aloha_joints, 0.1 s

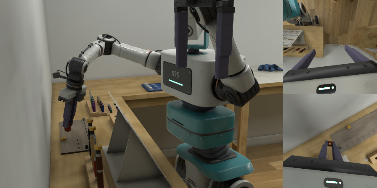R joints 115 46 -115 103 89 -83 -77, 505 -280 154, 18 -20 -96, -75 -67 0, 18. L joints 150 4 112 46 29 115 128, 383 485 508, 0 0 -100, 0 100 0, 128. Torso joints 388. Base. Camera 770 1033 635, -41 -87 -27, -90 43 -2
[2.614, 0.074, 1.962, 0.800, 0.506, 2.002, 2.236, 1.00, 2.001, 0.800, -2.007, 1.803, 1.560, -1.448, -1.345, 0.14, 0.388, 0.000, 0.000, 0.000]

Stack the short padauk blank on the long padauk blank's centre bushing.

[2.614, 0.076, 1.962, 0.798, 0.506, 2.003, 2.236, 1.00, 2.049, 0.743, -1.936, 1.799, 1.636, -1.516, -1.402, 0.00, 0.388, 0.000, 0.000, 0.000]
